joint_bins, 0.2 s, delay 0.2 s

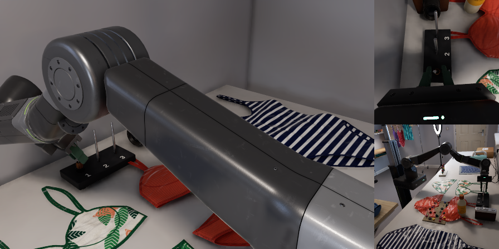R joints -14 81 28 -32 73 -80, 836 23 69, 13 -49 -86, -97 -25 -1, 25. Torso joints 457. Base. Camera 77 274 526, 70 -55 -45, -62 -78 -1

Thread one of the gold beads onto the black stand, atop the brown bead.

128 122 115 130 149 126 57 128 128 128 128
